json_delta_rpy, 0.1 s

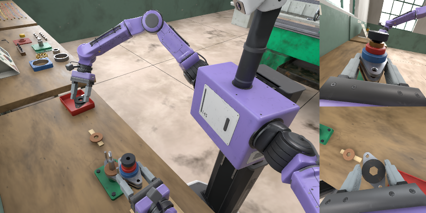R 584 -416 145, 35 45 -82, 78 -63 -1, 58. L 489 93 197, 28 -96 -1, -96 -28 0, 58. Base. Camera 566 435 718, -33 -71 -62, -92 39 4

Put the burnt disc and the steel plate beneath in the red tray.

{"right": {"position": {"x": 2.9, "y": -22.0, "z": -11.0}, "rotation": {"roll": 0.1, "pitch": 0.0, "yaw": -2.4}, "grip": 0.51}, "left": {"grip": 0.51}}
